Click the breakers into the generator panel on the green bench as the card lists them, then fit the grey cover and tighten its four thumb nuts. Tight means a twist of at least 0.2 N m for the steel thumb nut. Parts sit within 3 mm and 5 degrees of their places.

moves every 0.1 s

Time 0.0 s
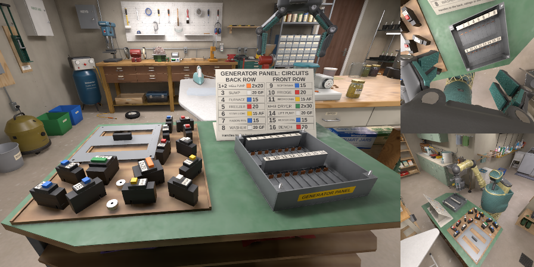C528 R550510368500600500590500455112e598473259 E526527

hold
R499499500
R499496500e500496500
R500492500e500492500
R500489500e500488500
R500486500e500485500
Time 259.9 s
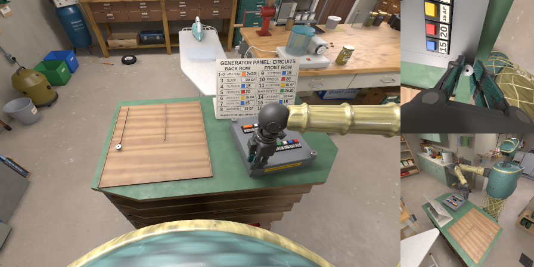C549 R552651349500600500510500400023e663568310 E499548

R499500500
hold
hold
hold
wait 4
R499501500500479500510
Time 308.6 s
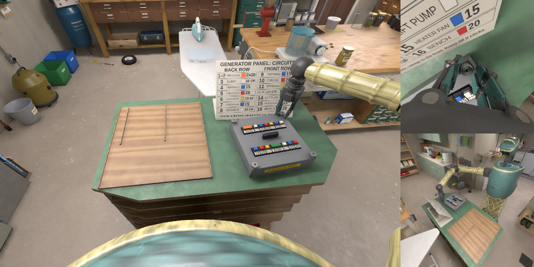C549 R602654423500600500584500446032e657576318 E499548

R499500500500450500500
R499499500500451500500e500501500
R499498500500451500500
R499500499500450500500e501503499
R499499500500450499500
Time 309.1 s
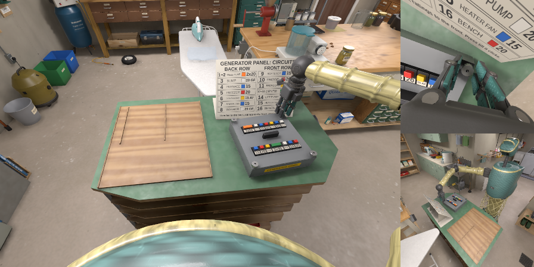C549 R601653424500600500593500537032e657576318 E499548

R500500500500451499500e500502500
R499500500500451500500
R500500499500450500500e501502499
R499499499500450500500
R499499499500450500500e500500500
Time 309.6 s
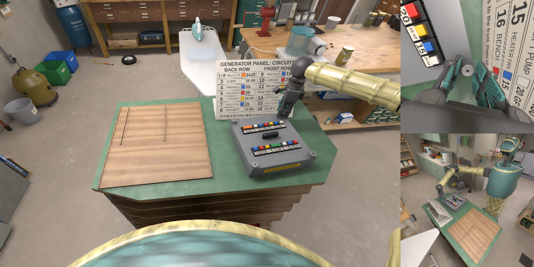C549 R601654423500600500523500597032e657576318 E499548

R499499500500454500500
R500499500500472500500
R499499500501494500479
R499500500500520500500e500502500
R499499500500540500500
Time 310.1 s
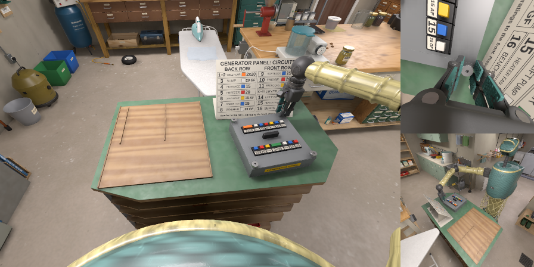C549 R601653424500600500493500600023e657575318 E499548

R499499499500549500500e501501499
R499499499500550500500
R499499499500550500500e500500500
R499499499500550500500
R499499499500550500500e500500500
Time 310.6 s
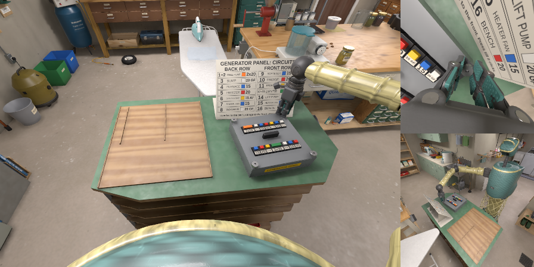C549 R601653424500600500577500564022e657575318 E499548

R499499499500550500500
R499499499500550500500e500500500
R499499499500550501500
R499499499500550501500e501501499
R499499499500550500500
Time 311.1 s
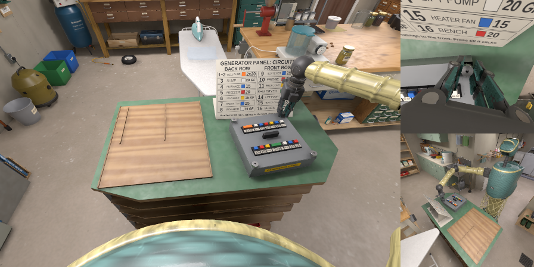C549 R601653424500600500597500474022e657575318 E499548

R499499499500550501500e500499500
R499499499500550501500e501502499
R499499499500550501500
R499499499500549500500e500499500
R499499499500545500500
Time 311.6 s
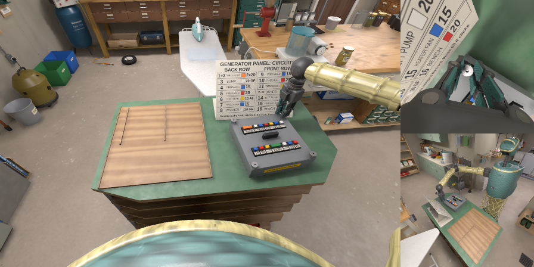C549 R601654424500600500536500407023e657575318 E499548

R499499499500539500500
R499499499500526500500e500500500
R499499499500514500500
R499499499500509500500
R499499499500508500500
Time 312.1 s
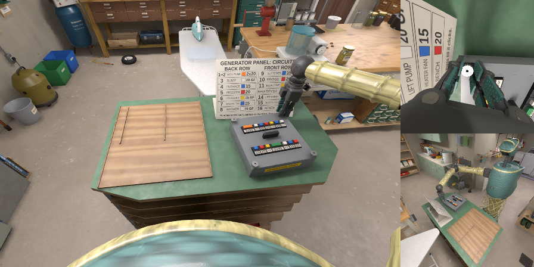C549 R601653423500600500494500400022e657574318 E499548

R499499499500508500500
R499499499500508500500
hold
R499499499500503500500
hold
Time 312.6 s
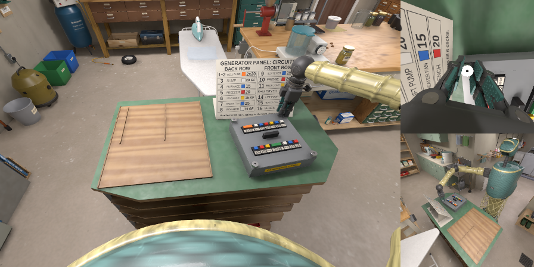C549 R601653423500600500485500401023e657574318 E499548

hold
R499499499500500500500
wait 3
R499499499500499500517
hold
R500499500500500500500
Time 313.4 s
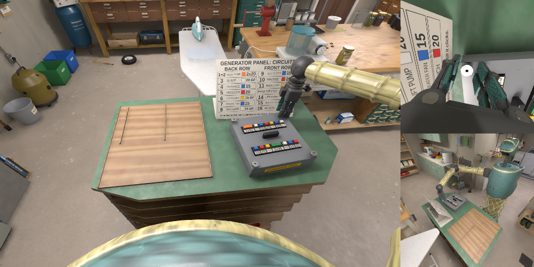C549 R601653423500600500485500401040e657574318 E499548

hold
R499494500500501500500
R499480499
R497465495500500500514
R492456486e506487491
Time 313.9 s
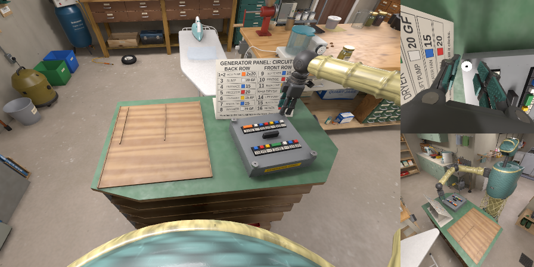C549 R601645423500600500484500401044e657570317 E499548

R488453477500500500527e509486486
R486454471e510486484
R486460471499500500514e509488485
R488470477e505491491
R491481486
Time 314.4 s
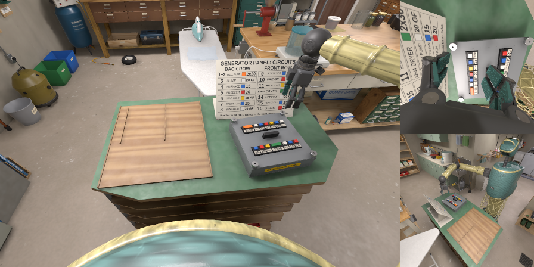C549 R595622410500600501484501401079e663563310 E499548

R495492494
hold
hold
hold
hold
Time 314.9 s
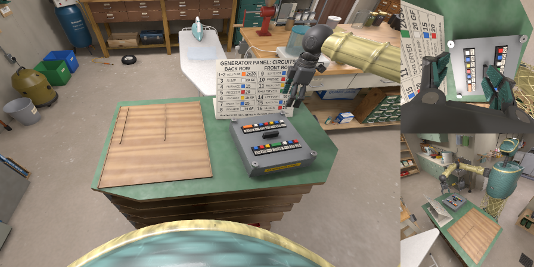C549 R593620408500600500484500401079e662563309 E499548

hold
hold
hold
hold
hold
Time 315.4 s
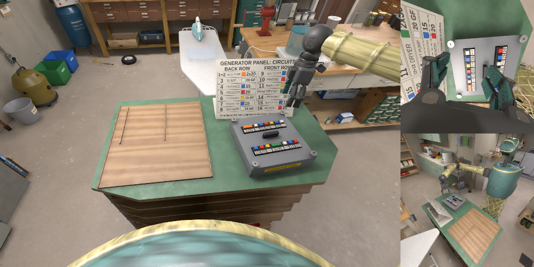C549 R594620408500600500484500401079e662563309 E499548

done
